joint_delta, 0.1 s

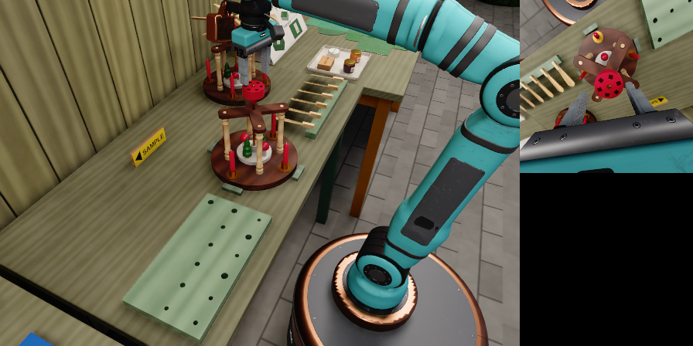R joints -9 -14 100 0 94 8, 499 70 286, 0 0 -100, -2 100 0, 67. Camera -76 694 742, 49 -54 -68, -75 -67 0

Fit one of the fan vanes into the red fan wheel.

R544492491497521431500
